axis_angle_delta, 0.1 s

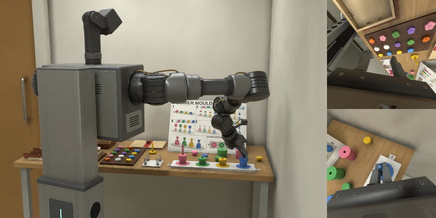R 531 -483 78, 52 -38 -76, -59 -81 -1, 8. L 408 192 143, -14 -42 -90, 95 -31 0, 54. Base. Camera -1122 -853 574, 89 42 -17, 43 -90 -1

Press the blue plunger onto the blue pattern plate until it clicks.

right position: 0.0 0.0 0.0; rotation: 0.95 -0.09 0.29 0.1; gripper: 2.5
left position: 0.0 0.0 0.0
base: 0.0 0.0 0.0
